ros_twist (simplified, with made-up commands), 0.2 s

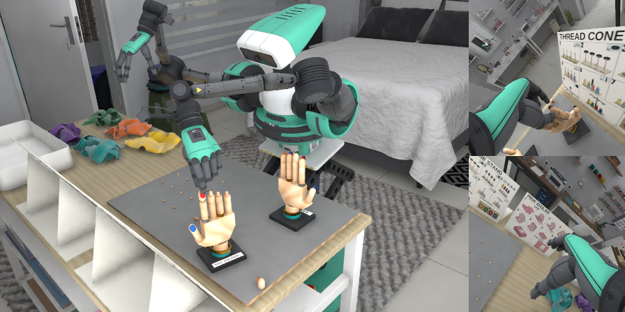R 461 -302 1193, 0 -1 -100, 100 0 0, 96, tips 15 -12 123, 21 106 124, 4 106 125, -13 107 122, -28 104 102. L 640 212 1044, 0 6 -100, -35 -94 -6, 11, tips 15 -28 125, 15 -65 126, 6 -43 74, -10 -41 66, -22 -39 59. Base. Camera 1127 875 1512, -60 -67 -44, -72 69 -6

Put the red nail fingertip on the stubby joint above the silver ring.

right_twist: {linear: {x: 0.000, y: 0.000, z: 0.000}, angular: {x: 0.00, y: 0.00, z: 0.00}}
right_gripper: {position: 0.096}
right_thumb: {thumb_x: 0.000, thumb_y: 0.000, thumb_z: 0.000}
right_index: {index_x: 0.000, index_y: 0.000, index_z: 0.000}
right_middle: {middle_x: 0.000, middle_y: 0.000, middle_z: 0.000}
right_ring: {ring_x: 0.000, ring_y: 0.000, ring_z: 0.000}
right_little: {little_x: 0.000, little_y: 0.000, little_z: 0.000}
left_twist: {linear: {x: 0.000, y: 0.000, z: 0.000}, angular: {x: 0.00, y: 0.00, z: 0.00}}
left_gripper: {position: 0.003}
left_thumb: {thumb_x: 0.000, thumb_y: -0.015, thumb_z: 0.000}
left_index: {index_x: 0.000, index_y: 0.020, index_z: 0.000}
left_middle: {middle_x: 0.000, middle_y: 0.000, middle_z: 0.000}
left_ring: {ring_x: 0.000, ring_y: 0.000, ring_z: 0.000}
left_little: {little_x: 0.000, little_y: 0.000, little_z: 0.000}
cmd_vel: {linear: {x: 0.000, y: 0.000}, angular: {z: 0.00}}
